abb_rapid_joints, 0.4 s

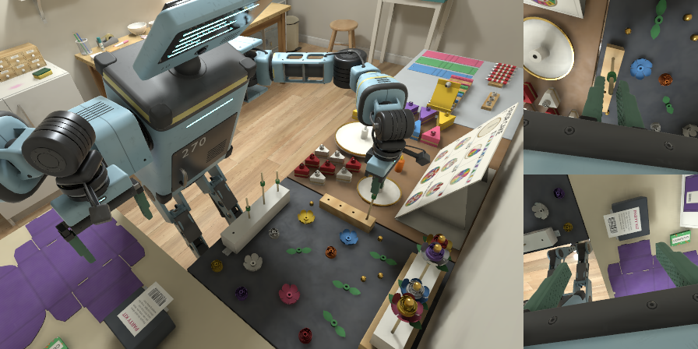R joints 26 111 27 123 -56 101 -139, 321 -381 364, 0 0 -100, 0 -100 0, 110. L joints 118 30 -93 78 -87 91 -132, 586 190 178, -1 1 -100, 1 -100 -1, 17. Torso joints 431. Base. Camera 772 -450 819, -51 52 -68, 76 65 -7
T_ROB_R: MoveAbsJ [25.8,110.9,27.3,122.8,-56.2,100.9,-139.1], vmax, fine, tool0;
T_ROB_R: g_MoveTo 110.0;
T_ROB_L: MoveAbsJ [117.8,30.2,-92.5,78.0,-86.9,91.0,-131.9], vmax, fine, tool0;
T_ROB_L: g_MoveTo 16.9;
Set_torso [430.9];
Set_base [0.0,0.0,0.0];

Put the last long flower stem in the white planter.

T_ROB_L: MoveAbsJ [117.3,30.3,-92.7,78.2,-87.3,90.4,-131.8], vmax, fine, tool0;
Set_base [-0.1,0.2,0.0];
